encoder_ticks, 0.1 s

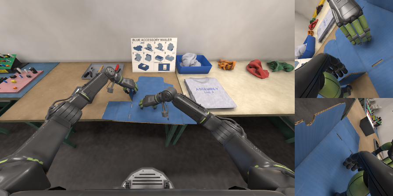R joints 47 23 -58 87 62 -58 -44, 517 -8 17, 29 0 -96, 7 100 2, 70, tips 13 5 124, 19 91 125, 4 89 125, -12 90 122, -27 91 108. L joints 63 21 -54 52 85 -68 -77, 628 119 57, 24 0 -97, -3 100 0, 29, tips 15 -25 124, 21 -69 125, 4 -68 125, -12 -69 122, -28 -71 109. Torso joints 415. Base. Head 0 48. Camera 101 0 583, 67 0 -74, 0 -100 0
2584,2309,1393,3042,2755,1385,1545,70,13,5,124,19,91,125,4,89,125,-12,90,122,-27,91,108,2762,2288,1439,2645,3020,1276,1178,29,15,-25,124,21,-69,125,4,-68,125,-12,-69,122,-28,-71,109,415,0,0,2048,2047,2593

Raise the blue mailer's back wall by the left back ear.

2581,2307,1387,3034,2752,1382,1542,69,15,6,124,21,89,125,4,89,125,-12,90,122,-28,92,108,2763,2287,1439,2643,3020,1276,1177,22,15,-28,124,21,-65,125,4,-63,125,-12,-64,122,-28,-66,109,415,0,0,2048,2047,2593
